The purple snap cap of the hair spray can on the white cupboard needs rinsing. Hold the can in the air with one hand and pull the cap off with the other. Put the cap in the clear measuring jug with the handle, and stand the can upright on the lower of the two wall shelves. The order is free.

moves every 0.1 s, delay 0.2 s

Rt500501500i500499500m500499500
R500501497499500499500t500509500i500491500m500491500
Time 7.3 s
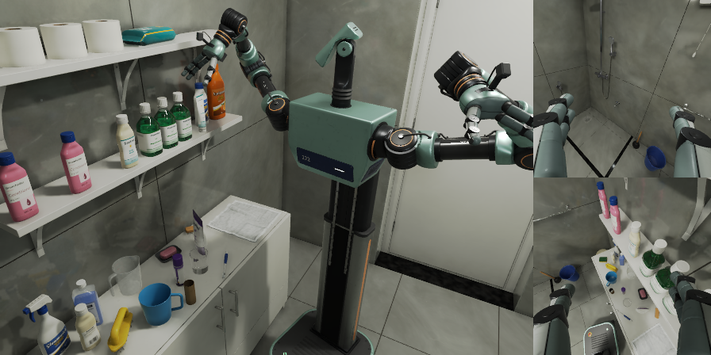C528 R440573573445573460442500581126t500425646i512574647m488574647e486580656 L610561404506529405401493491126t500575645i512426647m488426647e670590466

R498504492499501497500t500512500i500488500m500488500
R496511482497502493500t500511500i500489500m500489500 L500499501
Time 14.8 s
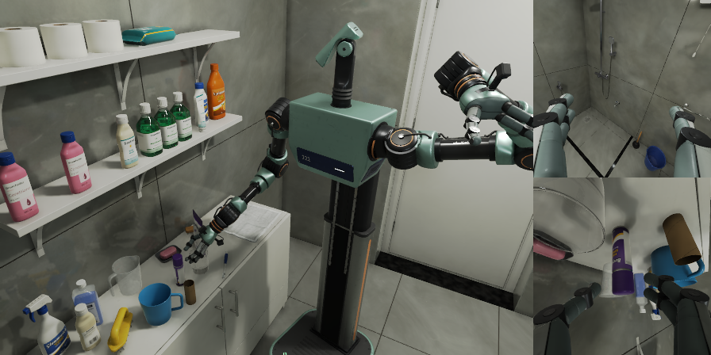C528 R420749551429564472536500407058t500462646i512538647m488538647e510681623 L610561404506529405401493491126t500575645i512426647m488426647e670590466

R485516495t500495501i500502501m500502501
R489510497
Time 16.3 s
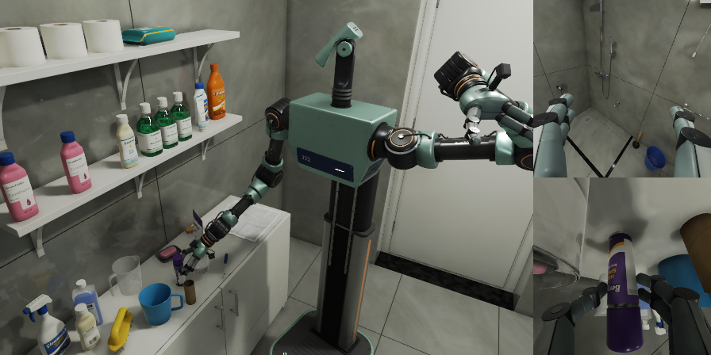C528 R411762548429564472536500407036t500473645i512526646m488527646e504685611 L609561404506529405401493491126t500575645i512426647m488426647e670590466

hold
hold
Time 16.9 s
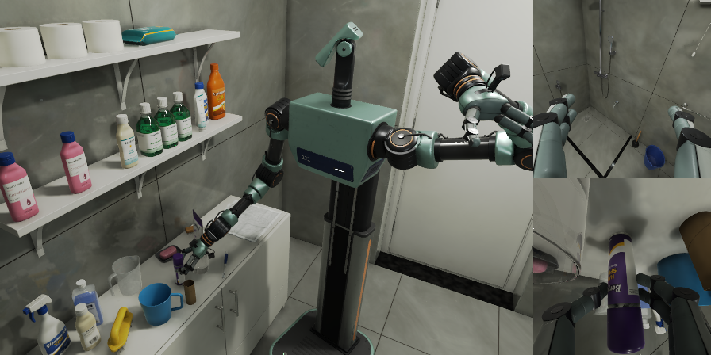C528 R411760548429564472536500407035t500474644i512526646m488526646e504685611 L608562403505530405401492492123t500571646i512431647m488431647e670590466

R501456488500494500500 L470530492511509507500t500493500i500511500m500511500e467540452
R501461482500492500500 L470528492510509506500t500494500i500511500m500511500e474529466
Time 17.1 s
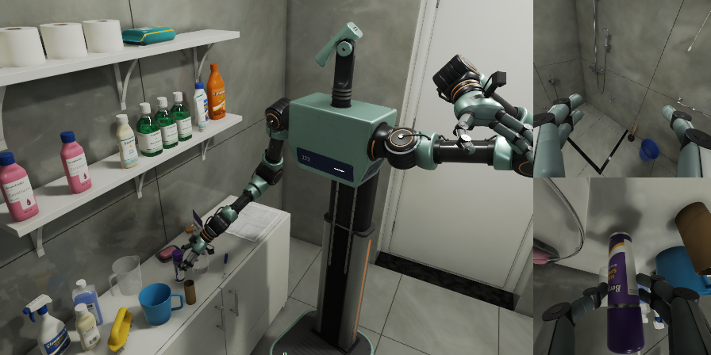C528 R411753547429564472537500407035t500474644i512526646m488526646e504684614 L604567402500536407401489496108t500563646i512438647m488438647e668593462

R501466480500491500500 L471525492509508505500t500494500i500504500m500504500e492508491
R502470481500490500500 L476521496508507505500t500494500i500504500m500504500e501498501
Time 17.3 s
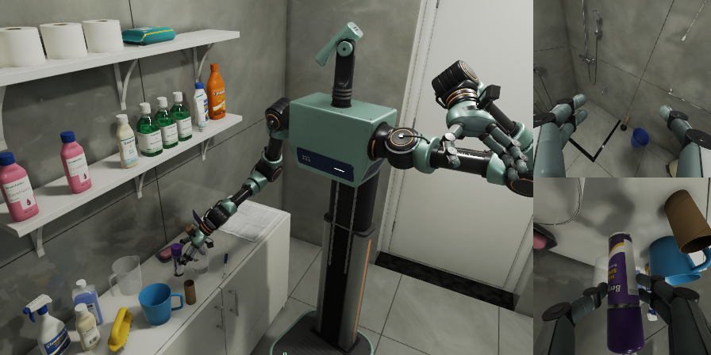C528 R412744544430565468541500409035t500474644i512526646m488526646e503682618 L597573401491543410401484502097t500559646i512445647m488445647e661601452

R503475484500491500500 L480517500507506505500t500493500i500504500m500504500
R503476483500491501500 L480516499507506505500t500498500i500505500m500505500e481520482
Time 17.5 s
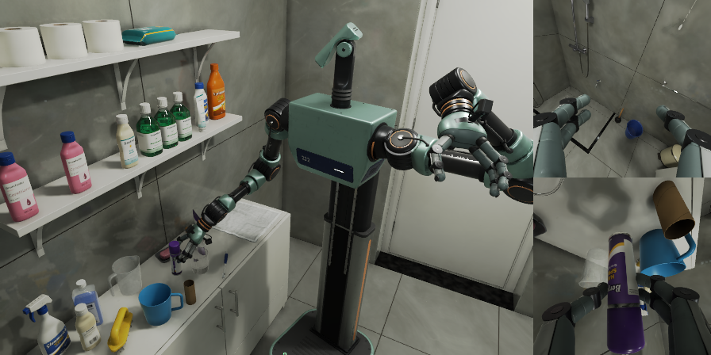C528 R412738539433565464547500412035t500474644i512526646m488526646e501681620 L591579398485548414402480506090t500556646i512448647m488448647e659603449

R504474477500490500500 L475520496508506505500t500501500i500501500m500501500e467532471
R507471467500486499500 L465526493511508506500t500498500i500501500m500501500e459539470
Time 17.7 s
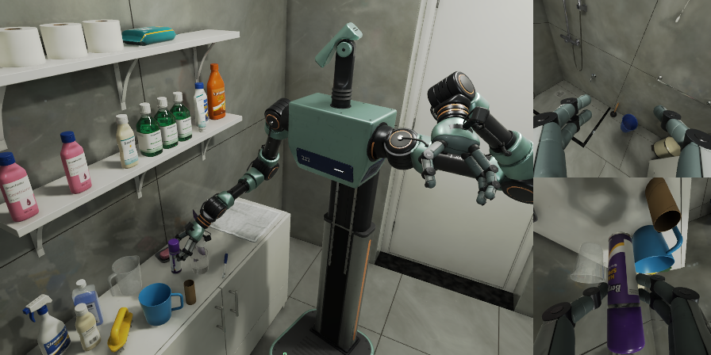C528 R413733536435565460553500415035t500474644i512526646m488526646e500681620 L587583398480552417403476509084t500552646i512451647m488451647e659604449

R509466459500483500500 L458531492512510507500t500491500i500507500m500507500e457538475
R512467457500482500500 L456531494513510508500t500498500i500500499m500500499e457537481
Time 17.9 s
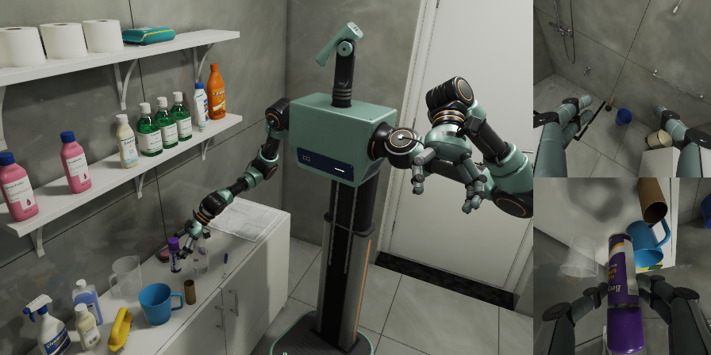C528 R414727530439565455559500420035t500474644i512526646m488526646e498681620 L581587397474556421405472512084t500553646i512452647m488452647e653610443

R515467456499481500500 L456531497513509508500t500493500i500505500m500505500
R516468457499481500500 L456529500513509508500t500502499i500497500m500497500
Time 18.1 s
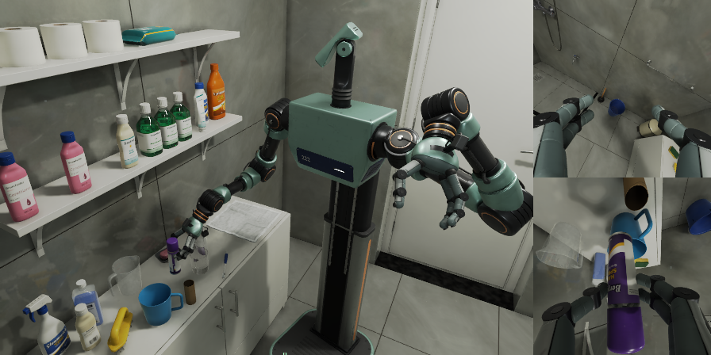C528 R416720521445565448569501428035t500474644i512526646m488526646e496681617 L571594395465561429408466516076t500548646i512455647m488455647e644618438

R516469456500481500500 L456529501512509507500
R516469454501480501500 L454529501513509507500
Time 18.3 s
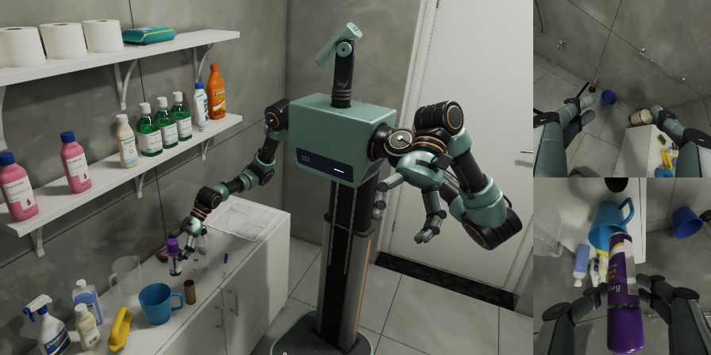C528 R419714511452565441578500438035t500474644i512526646m488526646e494683612 L562601394457565438411459518074t500546646i512455647m488455647e634626434

R515471454502480502500 L453528501513508507500
R515471455502480503500 L452528502513508507500
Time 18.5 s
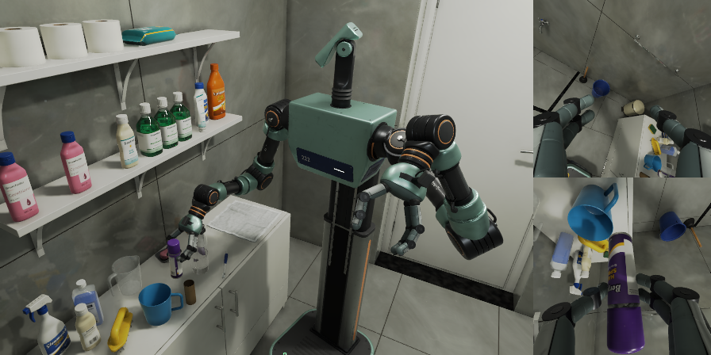C528 R423707502461565435586501449035t500474644i512526646m488526646e493685605 L552607395450568447414452520078t500548645i512453647m488453647e625633433

R516471456502481504500 L453527504512508506500
R516471458503481505500 L454525506513508505500
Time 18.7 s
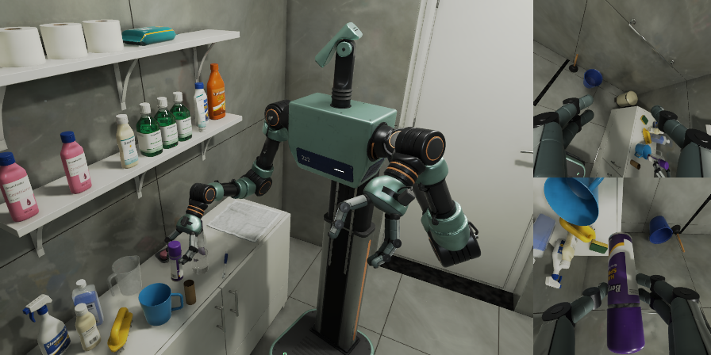C528 R426702492469566431592503462035t500474644i512526646m488526646e492686595 L542614395443570457418446520079t500549645i512453647m488453647e615640433

R516472459504481507500 L453524509513507504500
R515473461505482509500 L451523511513507503500
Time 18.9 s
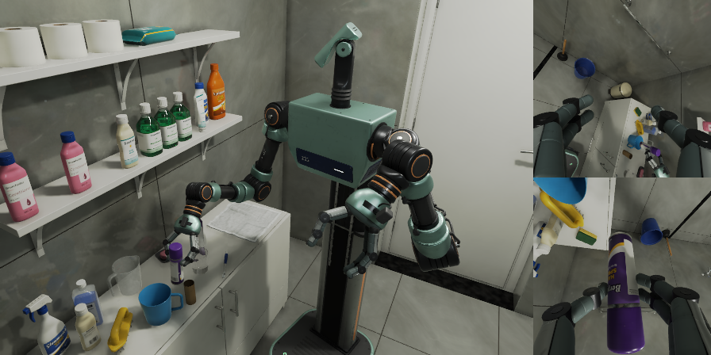C528 R430696482477566428597506475035t500474644i512526646m488526646e491686584 L532620395438571467422441519079t500549645i512453647m488453647e606645434

R514475463505484510500 L451523512513507503500
R512476466506485511500 L452521513513506502500
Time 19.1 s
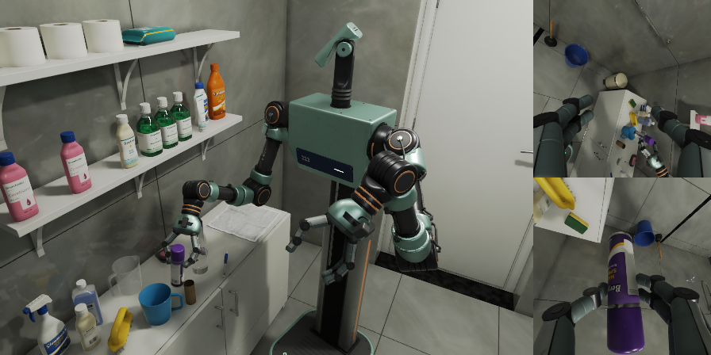C528 R433690473483567428599513489035t500474644i512526646m488526646e490685573 L521625397435572478424437517079t500549645i512453647m488453647e595648437

R512478469507486512500 L452520516513506500500
R512478471507486514500 L451519519513506499500
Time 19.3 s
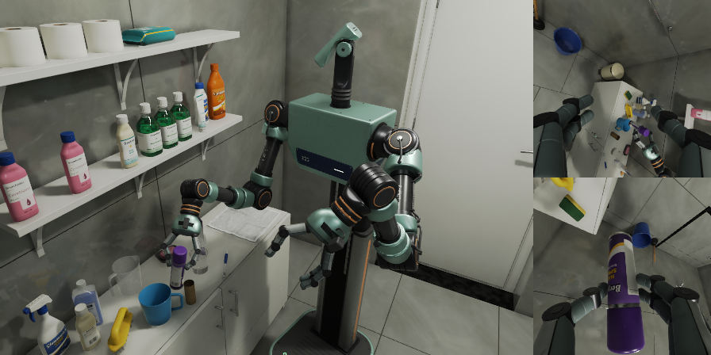C528 R436686465486569429598520501035t500474644i512526646m488526646e491683562 L511630400432573488426434515079t500549645i512453647m488453647e586651440

R511480474506487514500 L451518522513507498500
R509482477506489513500 L453516524512507497500
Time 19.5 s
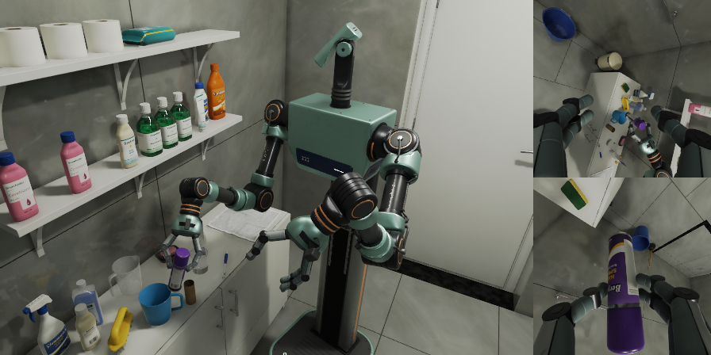C528 R438681459487571431595529512035t500474644i512526646m488526646e493679553 L500634403433574498427433512079t500549645i512453647m488453647e577651443

R507485482505492511500 L454514528512506495500
R505490490503495507500 L456513530512506494500
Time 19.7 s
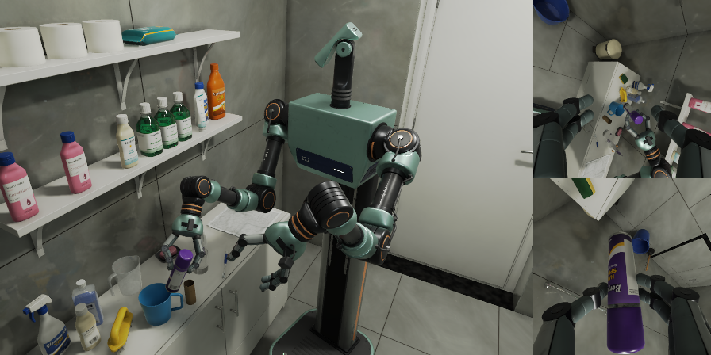C528 R440678453486573433590537522035t500474644i512526646m488526646e495676545 L490638407434575509426433509079t500549645i512453647m488453647e568650446

R503495497501498504500 L458512534513507493500
L459512537512507493500
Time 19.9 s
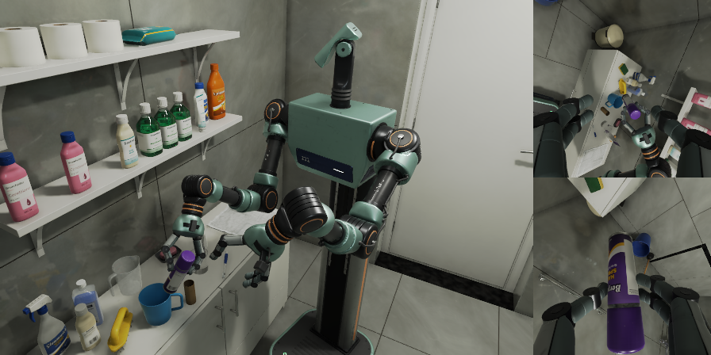C528 R442675449484574435586543528035t500474644i512526646m488526646e497673540 L480642413438576519424436506079t500549645i512453647m488453647e560647450

L462510539511506492500
L468509537510505492500
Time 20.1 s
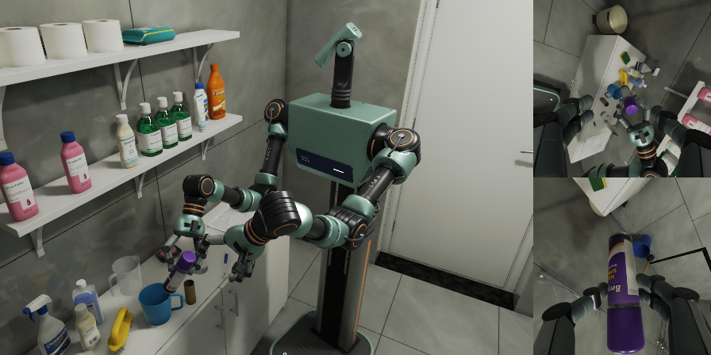C528 R442675449483574435585545529035t500474644i512526646m488526646e498672538 L471645420443577530421439505079t500549645i512453647m488453647e553642452

L474507533508505493500
L484505523505503496500
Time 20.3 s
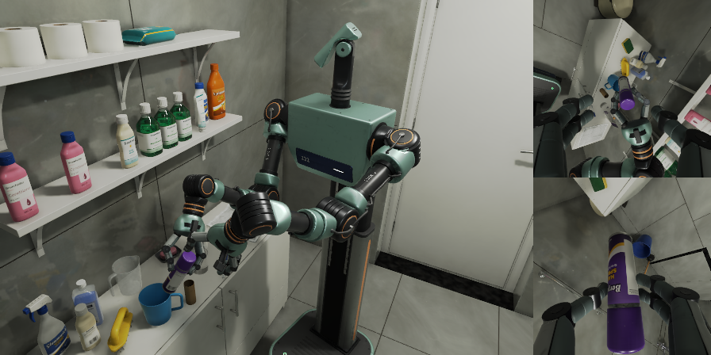C528 R442675449483574435585545529035t500474644i512526646m488526646e498672538 L464647428449577538417444504079t500549645i512453647m488453647e547637455

L492502514503501498500
hold
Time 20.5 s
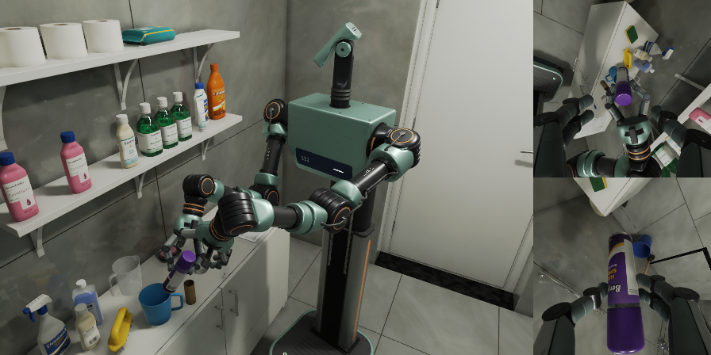C528 R442675449483574435585545529035t500474644i512526646m488526646e498672538 L458649435454577544415448504079t500549645i512453647m488453647e543632458

hold
hold
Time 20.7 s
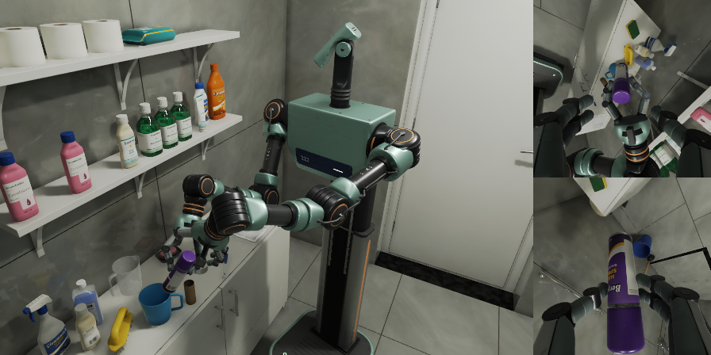C528 R442675449483574435585545529035t500474644i512526646m488526646e498672538 L457649437455577546414449503079t500549645i512453647m488453647e541630459

hold
hold
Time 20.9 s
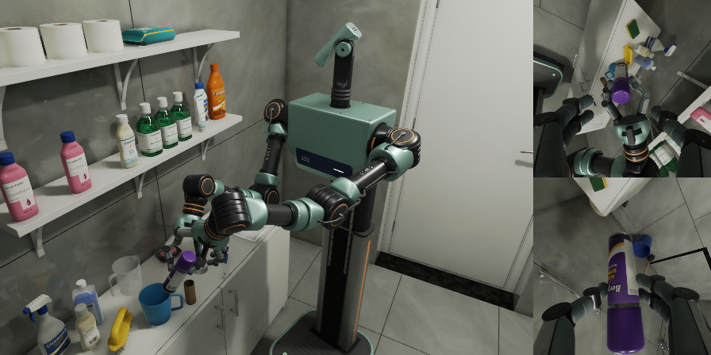C528 R442674449483574435585545529035t500474644i512526646m488526646e498672538 L457649437455577545414448503079t500549645i512453647m488453647e541630459

hold
L503498503
R502498501
hold
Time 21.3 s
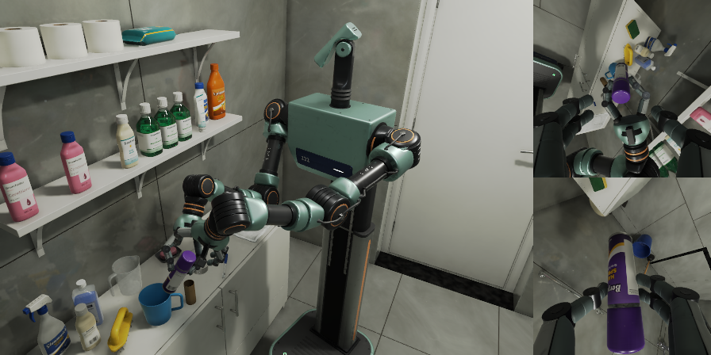C528 R442675449483574435585545529035t500474644i512526646m488526646e498672538 L457649437455577545414448503079t500549645i512453647m488453647e541630459

hold
hold
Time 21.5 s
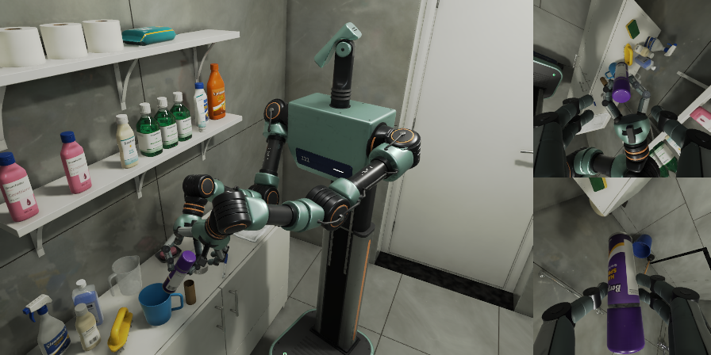C528 R442674449483574435585545529035t500474644i512526646m488526646e498672538 L457649437455577545414448503079t500549645i512453647m488453647e541631459

L499503504500501500500t500492500i500506500m500506500
L496510508t500487500i500512500m500512500
L491519514500500501500i500512500m500512500
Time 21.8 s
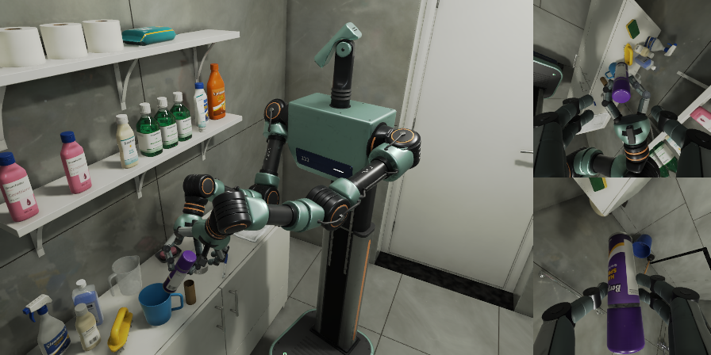C528 R442674449483574435585545529035t500474644i512526646m488526646e498672538 L457649437455577545414448503079t500549645i512453647m488453647e541631459

L487526518500500501500i500506500m500506500
L487524517t500498500i500502500m500502500
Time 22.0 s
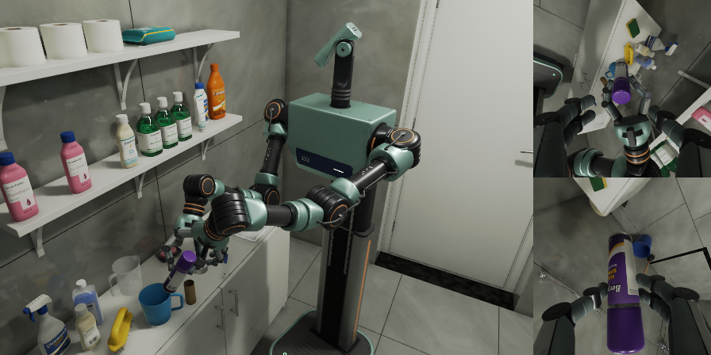C528 R442674449483574435585545529035t500474644i512526646m488526646e498672538 L456651438456577546414448504068t500543645i512457647m488457647e541631460

Rt500529488m500474490 L490519513t500492499i500507499m500507499
L493514510t500482496i500514497m500514497
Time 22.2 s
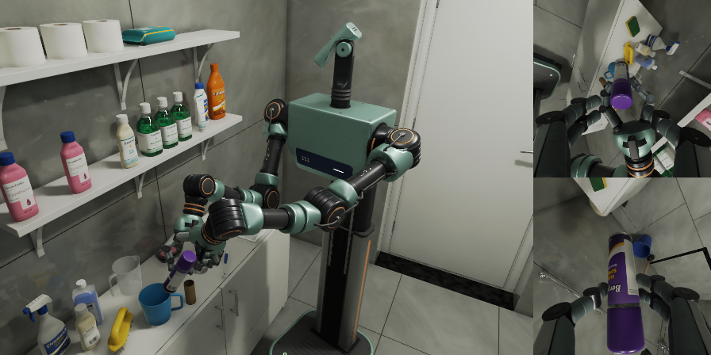C528 R442674449483574435585545529035t500474644i512526646m488526646e498672538 L453657441455577546415448503056t500537645i512463647m488463647e540634462

L496510508t500501500i500501500m500501500
Li500496501m500496501
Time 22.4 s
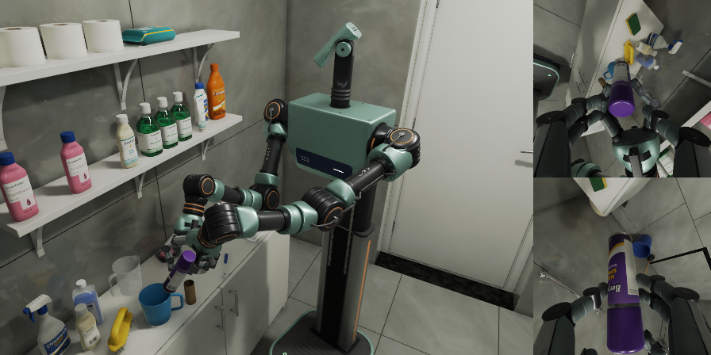C528 R442674449483574435585545529035t500474644i512526646m488526646e498672538 L451661444455577546415448504054t500535645i512464647m488464647e539635464

Lt500511502m500493501
Lt500505501
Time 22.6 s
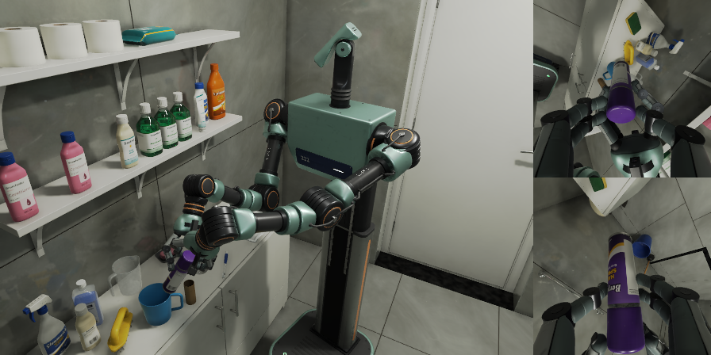C528 R442675449483574435585545529035t500474644i512526646m488526646e498672538 L449663445455577546415448504038t500527644i512472645m488472645e539635465

Lt500491501i500510500m500510500
L501499501t500488500i500512500m500512500
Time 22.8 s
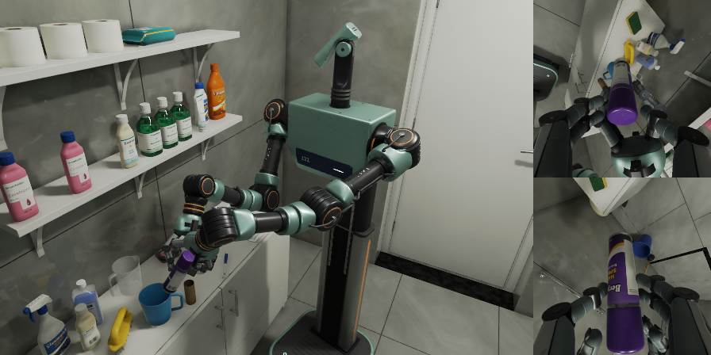C528 R442674449483574435585545529035t500474644i512526646m488526646e498672538 L449664446455577546415448503052t500535645i512466647m488466647e539635465

Lt500488500i500512500m500512500
Lt500496499i500503499m500503499
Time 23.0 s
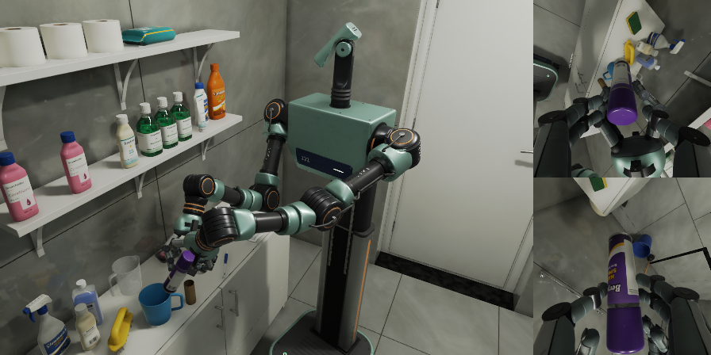C528 R442674449483574435585545529035t500474644i512526646m488526646e498672538 L449664446455577546415448504051t500535646i512467647m488466646e539635465

Lt500485495i500510497m500510497
Lt500474489i500519493m500519493
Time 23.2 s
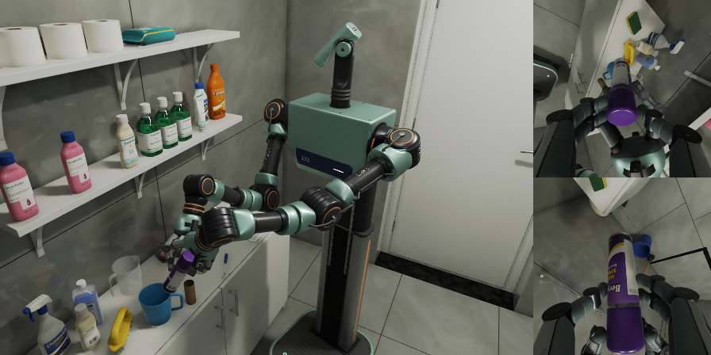C528 R442674449483574435585545529035t500474644i512526646m488526646e498672538 L449664446455577546415448504036t500528646i512475647m488474647e539635465

Lt500469485i500523491m500524491
Lt500470486i500523491
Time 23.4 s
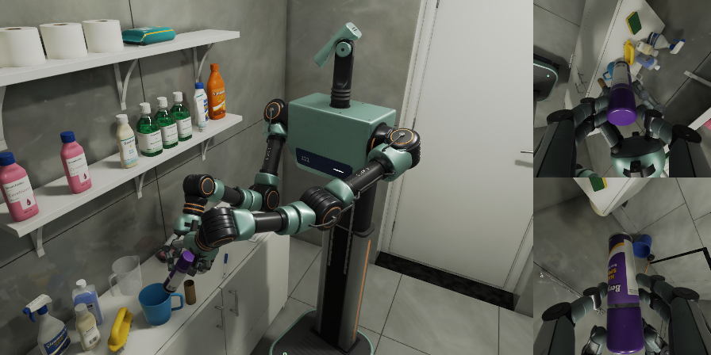C528 R442674449483574435585545529035t500474644i512526646m488526646e498672538 L449664446455577546415448504036t500527646i512475647m488474646e539635465

Lt500470486i500525491m500525491
Lt500470487
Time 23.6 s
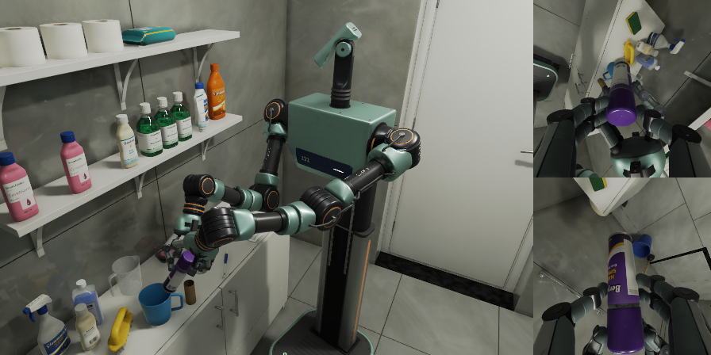C528 R442674449483574435585545529035t500474644i512526646m488526646e498672538 L449664446455577546415448504033t500526645i512476646m488475646e539635465

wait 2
R501500501 L504496501
R500501501 L505494501
